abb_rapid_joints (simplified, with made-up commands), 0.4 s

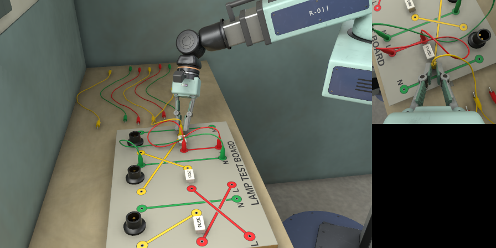R joints -16 70 27 30 37 -72 -99, 486 263 22, -13 56 -82, 97 23 0, 10. Torso joints 706. Base. Camera 119 967 528, 38 -76 -53, -90 -44 -2
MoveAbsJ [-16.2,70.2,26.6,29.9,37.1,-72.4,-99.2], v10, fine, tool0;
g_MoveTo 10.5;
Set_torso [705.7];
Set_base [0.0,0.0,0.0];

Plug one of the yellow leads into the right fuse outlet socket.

MoveAbsJ [-16.2,70.1,27.2,30.5,37.1,-72.3,-99.2], v10, fine, tool0;
g_MoveTo 20.6;
